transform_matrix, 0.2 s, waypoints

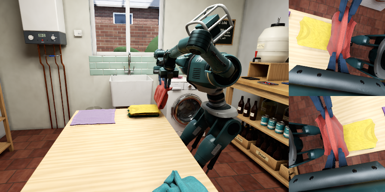R 309 -95 1007, 0 33 -95, 100 1 0, 11. L 306 25 1009, 0 -31 -95, -100 0 0, 8. Base. Camera 604 1072 1230, -14 -96 -26, -99 14 1
right matrix: -0.005 1.000 -0.001 0.309 0.945 0.006 0.326 -0.095 0.326 0.001 -0.945 1.007; gripper: 0.011
left matrix: 0.004 -1.000 -0.004 0.306 -0.951 -0.003 -0.310 0.025 0.310 0.005 -0.951 1.009; gripper: 0.008
base: 0.000 0.000 0.000

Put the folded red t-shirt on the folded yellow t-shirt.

right matrix: -0.005 1.000 -0.018 0.309 0.945 0.011 0.328 -0.093 0.328 -0.015 -0.945 0.991; gripper: 0.006
left matrix: 0.014 -1.000 -0.015 0.306 -0.951 -0.009 -0.309 0.026 0.308 0.019 -0.951 0.993; gripper: 0.005
